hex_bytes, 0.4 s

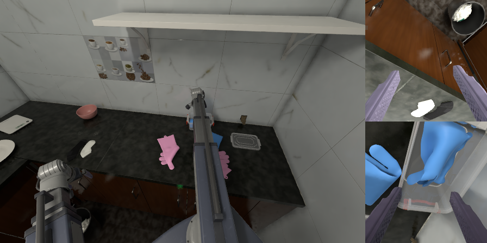R 149 693 815, 26 94 20, -15 -16 98, 72. L -498 692 323, -20 94 28, -81 0 -58, 80. Camera 820, 0 67 74, 100 0 0

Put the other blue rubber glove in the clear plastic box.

7725DD7CF7878234A5007800800800800800800000
